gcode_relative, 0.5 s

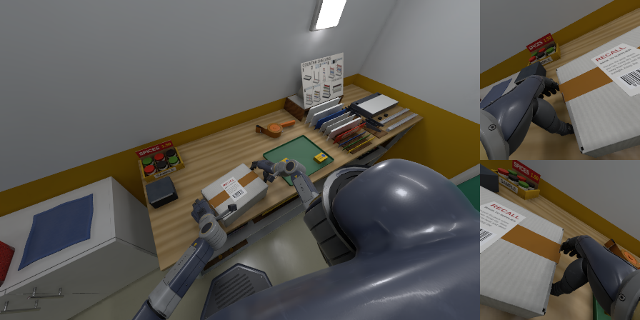R 467 -350 68, 14 24 -96, 98 12 18, 83, tips 15 -2 124, 21 96 125, 4 95 125, -13 96 121, -27 95 107. L 414 -54 69, 22 -17 -96, -96 -23 -18, 83, tips 15 2 125, 21 -96 126, 4 -96 126, -13 -97 121, -27 -93 108. Base. Head -29 51. Camera 98 -40 781, 55 -31 -77, -49 -87 0

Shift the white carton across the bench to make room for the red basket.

T1 G91 G1 X-2.0 Y14.7 Z0.9 A0.0 B0.0 C0.0 S82.7
T1 M100 (thumb) 1.1 -0.1 -0.1
T2 G91 G1 X3.1 Y-15.0 Z0.5 A0.0 B0.0 C-0.5 S82.8
